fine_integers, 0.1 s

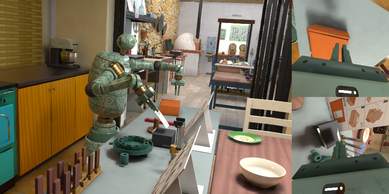R 409 -677 970, 68 -16 -71, 70 -14 70, 0. L 568 131 913, 1 -6 -100, 100 -8 1, 10. Base. Camera 413 -2219 1372, -4 98 -21, 100 6 7
40929,-67721,97018,19094,15422,6178,0,56789,13104,91258,22773,20929,-565,985,0,0,0

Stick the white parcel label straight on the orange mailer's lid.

41184,-65555,96873,19252,15538,6067,11,56791,13131,91261,22771,20927,-568,992,-3,0,-3
